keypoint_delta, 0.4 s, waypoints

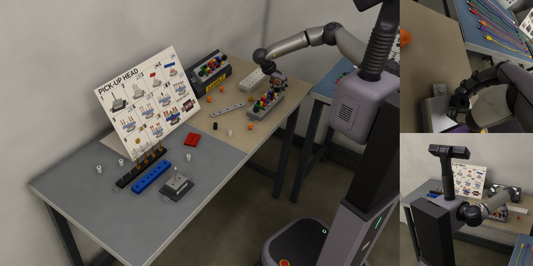R 354 937 1399, -1 100 0, 100 0 4, 18, tips 13 23 104, 20 52 105, 5 55 105, -8 35 48. Base. Camera 1833, 0 65 76, 100 0 0

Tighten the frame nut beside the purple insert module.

R499499497527500522475500479t502520493i499490496m500491497r500500500 B500500500
